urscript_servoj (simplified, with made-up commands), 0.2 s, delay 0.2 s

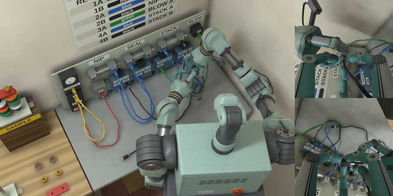R joints 58 6 -43 83 103 -136 -24, 563 -5 252, 8 24 -97, -61 78 14, 14, tips 0 -15 130, 12 4 131, -15 7 131. L joints 2 -3 -14 117 40 -44 21, 538 11 262, 85 -52 -7, -36 -49 -79, 29, tips 0 22 132, 20 -12 133, -20 -11 133. Torso joints 510. Base. Camera -473 249 1761, 51 -2 -86, -5 -100 -1
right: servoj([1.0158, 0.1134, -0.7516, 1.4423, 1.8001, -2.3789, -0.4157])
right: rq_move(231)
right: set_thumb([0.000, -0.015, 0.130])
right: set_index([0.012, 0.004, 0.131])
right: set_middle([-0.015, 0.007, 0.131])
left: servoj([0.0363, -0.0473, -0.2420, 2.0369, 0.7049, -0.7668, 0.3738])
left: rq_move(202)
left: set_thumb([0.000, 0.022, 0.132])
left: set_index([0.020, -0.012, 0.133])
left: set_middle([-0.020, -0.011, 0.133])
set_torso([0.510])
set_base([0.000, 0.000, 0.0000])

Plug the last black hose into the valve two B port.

right: servoj([1.0162, 0.1139, -0.7523, 1.4430, 1.8021, -2.3794, -0.4142])
right: rq_move(255)
right: set_thumb([0.000, -0.013, 0.129])
right: set_index([0.001, 0.008, 0.126])
right: set_middle([-0.002, 0.002, 0.122])
left: servoj([0.0657, -0.0558, -0.2494, 1.9985, 0.6913, -0.7555, 0.3762])
left: rq_move(201)
left: set_thumb([0.000, 0.023, 0.133])
set_base([0.000, 0.000, -0.0002])
